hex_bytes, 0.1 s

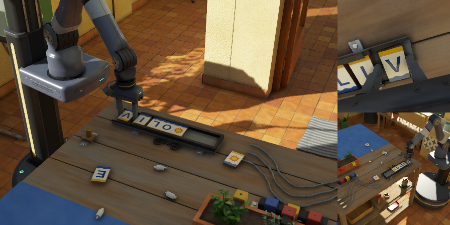R -146 935 1387, 0 100 0, -89 0 45, 51. Base. Camera 962, 0 56 83, 100 0 0

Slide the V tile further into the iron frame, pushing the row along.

7F775E7FF80080080088D800800800
